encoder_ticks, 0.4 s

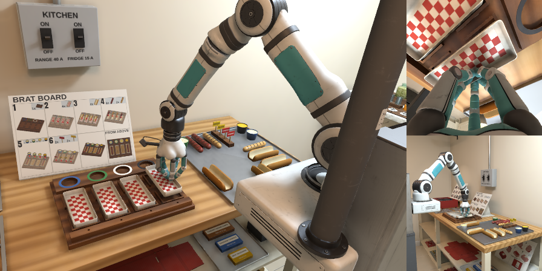R joints -22 40 107 0 33 113, 534 192 65, 0 0 -100, -1 -100 0, 9, tips 0 -10 145, 11 -3 147, 8 12 146, -7 12 147, -11 -3 147. Torso joints 762. Base. Camera -286 631 688, 74 -51 -44, -53 -84 9
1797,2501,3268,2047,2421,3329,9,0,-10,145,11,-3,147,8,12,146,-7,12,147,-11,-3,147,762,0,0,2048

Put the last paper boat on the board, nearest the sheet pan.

1798,2527,3257,2056,2408,3314,0,0,-9,144,8,2,145,6,8,144,-5,7,144,-8,2,145,762,0,0,2048
